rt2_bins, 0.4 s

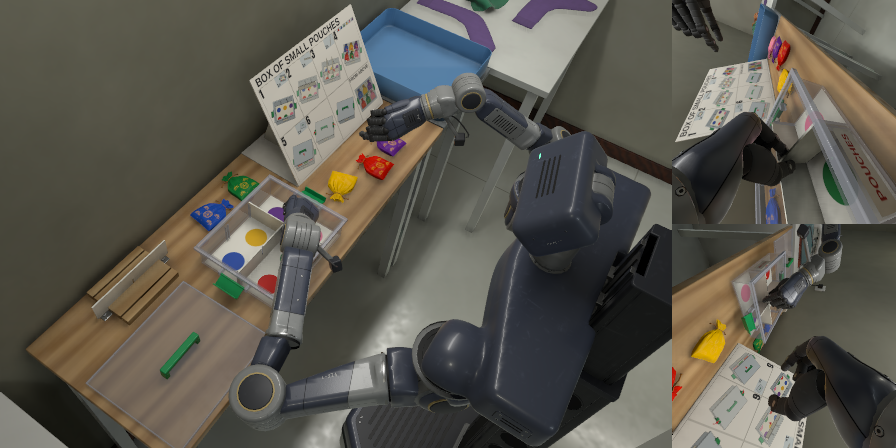R 499 -259 193, 82 -7 -57, 8 100 0, 25, tips 15 19 124, 15 74 125, 6 44 74, -10 40 66, -22 39 60. L 537 4 51, 52 -2 -85, -10 99 -8, 0, tips 15 -35 125, 17 -51 125, 7 -45 63, -10 -43 56, -22 -42 51. Base. Camera 97 636 1086, 28 -54 -79, -83 -55 9

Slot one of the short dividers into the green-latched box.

0 128 128 128 128 128 128 190 128 128 128 128 128 128 128 128 128 128 128 128 128 128 128 128 128 128 128 128 128 226 128 133 128 127 120 128 128 129 133 128 129 131 128 130 130 128 128 128
